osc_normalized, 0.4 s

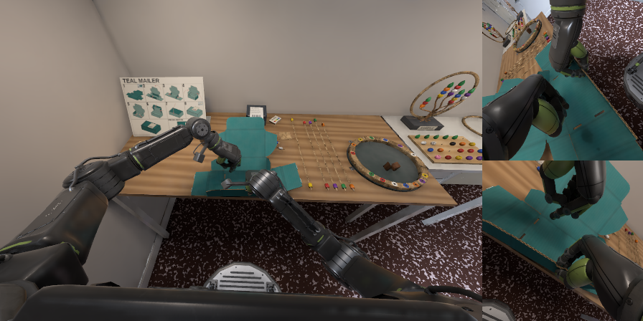R 420 -20 845, -5 5 -100, 100 7 -5, 0, tips 15 36 123, 22 48 124, 5 48 124, -10 42 56, -22 42 51. L 487 59 890, 1 5 -100, 0 100 5, 0, tips 21 -44 80, 18 -48 125, 6 -43 74, -10 -41 66, -23 -39 60. Base. Head 2 50. Camera 96 2 1417, 64 2 -77, 4 -100 0

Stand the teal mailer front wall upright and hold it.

[0.009, 0.006, -0.004, -0.001, 0.005, 0.000, 1.00, 0.000, 0.000, 0.000, 0.000, 0.000, 0.000, 0.000, 0.000, 0.000, 0.000, 0.000, 0.000, 0.000, 0.000, 0.000, 0.012, 0.008, -0.006, -0.001, 0.005, 0.000, 1.00, 0.000, 0.000, 0.000, 0.000, 0.000, 0.000, 0.000, 0.000, 0.000, 0.000, 0.000, 0.000, 0.000, 0.000, 0.000, 0.006, 0.003, 0.000, 0.000, 0.000]
